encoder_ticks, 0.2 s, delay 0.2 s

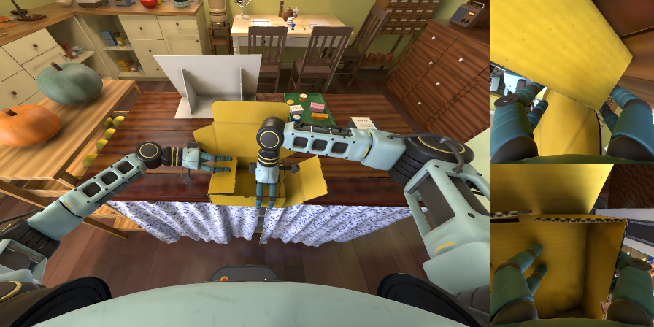R joints 78 31 -91 104 94 -90 -103, 363 -64 930, -27 2 -96, -96 6 27, 81, tips 18 -50 131, 19 48 131, -19 48 131, -19 -48 131. L joints 30 53 -46 104 122 -45 -130, 466 69 983, 16 -94 -31, 80 31 -52, 81, tips 18 51 131, 19 -46 132, -19 -46 132, -19 47 132. Torso joints 734. Base. Head -1 54. Camera 121 1 1425, 59 -1 -80, -1 -100 0
2933,2399,1018,3235,3112,1030,876,81,18,-50,131,19,48,131,-19,48,131,-19,-48,131,2384,2646,1528,3227,3436,1535,573,81,18,51,131,19,-46,132,-19,-46,132,-19,47,132,734,0,0,2048,2042,2658

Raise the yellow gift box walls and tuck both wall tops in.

2921,2390,1014,3205,3125,1028,852,86,18,-55,130,19,47,131,-19,47,132,-19,-58,130,2377,2731,1460,3346,3289,1738,706,89,18,53,132,19,-52,131,-19,-52,132,-19,52,132,732,0,0,2048,2043,2658
